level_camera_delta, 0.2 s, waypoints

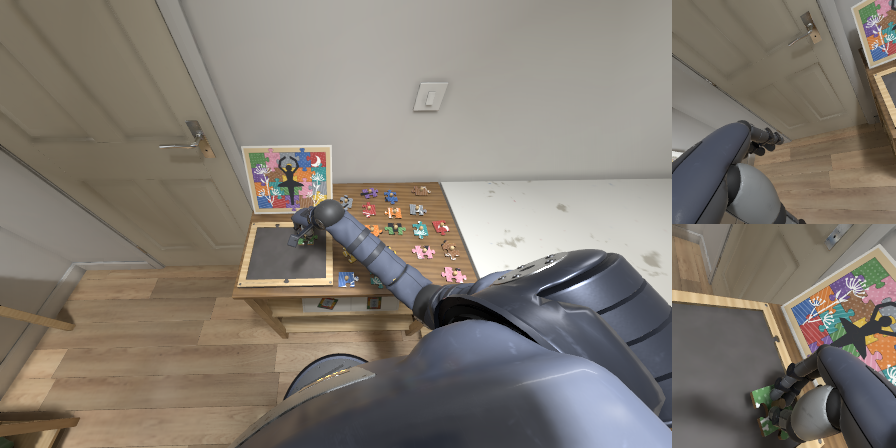R -98 627 410, 1 100 2, -70 -1 71, 5, tips 15 36 125, 24 55 126, 6 57 125, -10 42 60, -22 40 54. L -451 312 42, 0 100 0, 44 0 -90, 96, tips 15 12 123, 21 -106 124, 4 -106 125, -13 -107 122, -28 -104 102. Base. Head -26 54. Camera 698, 0 81 59, 100 0 0

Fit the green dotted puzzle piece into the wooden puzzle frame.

R442501516500500501495t501506498i499496499m500497499r500500500l501500501 L500500500 B500500500
